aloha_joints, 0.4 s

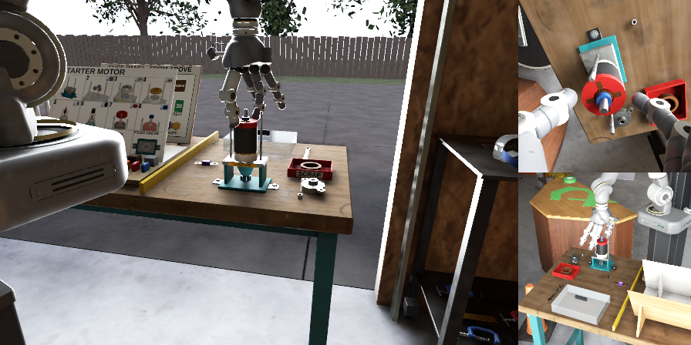R joints 27 14 22 117 -23 58 -17, 510 -60 180, 0 0 -100, 100 1 0, 68, tips 0 -47 176, 30 120 161, 0 44 178, -30 123 158. Torso joints 787. Base. Camera -167 -529 329, 79 50 -34, 54 -84 1
[0.476, 0.247, 0.386, 2.043, -0.397, 1.016, -0.299, 0.44, 0.000, -0.047, 0.176, 0.030, 0.120, 0.161, 0.000, 0.044, 0.178, -0.030, 0.123, 0.158, 0.787, 0.000, 0.000, 0.000]

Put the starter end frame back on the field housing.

[0.495, 0.291, 0.297, 1.917, -0.409, 1.114, -0.121, 0.45, 0.000, -0.047, 0.176, 0.030, 0.125, 0.157, 0.000, 0.045, 0.178, -0.030, 0.124, 0.157, 0.787, 0.000, 0.000, 0.000]
